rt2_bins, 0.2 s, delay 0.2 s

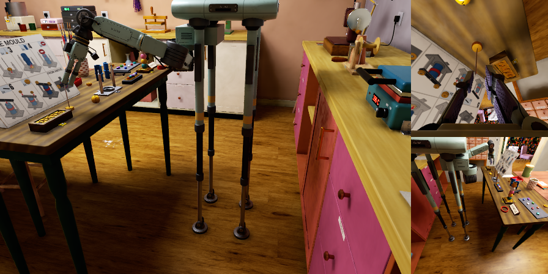R 562 476 998, 31 39 -87, -78 62 0, 24. Base. Camera -243 1458 1285, 21 -88 -43, -97 -23 -1

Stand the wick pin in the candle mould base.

0 132 133 115 128 128 128 203 128 128 128
